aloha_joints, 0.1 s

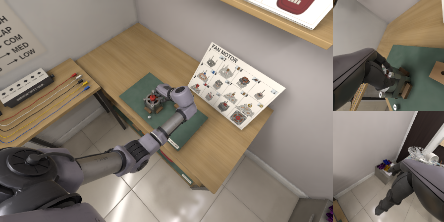R joints -3 7 135 -21 -100 67, 403 -362 247, 31 13 -94, 38 -92 0, 96, tips 15 -12 123, 26 105 124, 5 106 125, -16 106 122, -40 102 103. L joints 23 -4 67 -52 -89 61, 517 373 103, -27 26 -93, -42 -90 -13, 8, tips 15 -30 124, 22 -62 126, 5 -44 74, -11 -40 66, -27 -38 60. Torso joints 480. Base. Head 43 63. Camera 206 43 833, 33 31 -89, 68 -73 0
[0.406, -0.062, 1.163, -0.905, -1.554, 1.067, 0.08, 0.015, -0.030, 0.124, 0.022, -0.062, 0.126, 0.005, -0.044, 0.074, -0.011, -0.040, 0.066, -0.027, -0.038, 0.060, -0.051, 0.122, 2.349, -0.372, -1.748, 1.162, 1.00, 0.015, -0.012, 0.123, 0.026, 0.105, 0.124, 0.005, 0.106, 0.125, -0.016, 0.106, 0.122, -0.040, 0.102, 0.103, 0.480, 0.000, 0.000, 0.000, 0.754, 1.101]

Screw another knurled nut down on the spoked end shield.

[0.405, -0.062, 1.165, -0.905, -1.555, 1.066, 0.00, 0.015, -0.036, 0.123, 0.021, -0.053, 0.124, 0.005, -0.044, 0.073, -0.012, -0.041, 0.066, -0.027, -0.038, 0.060, -0.052, 0.123, 2.350, -0.371, -1.748, 1.163, 1.00, 0.015, -0.012, 0.123, 0.026, 0.105, 0.124, 0.005, 0.106, 0.125, -0.016, 0.106, 0.122, -0.040, 0.102, 0.103, 0.480, 0.000, 0.000, 0.000, 0.754, 1.101]
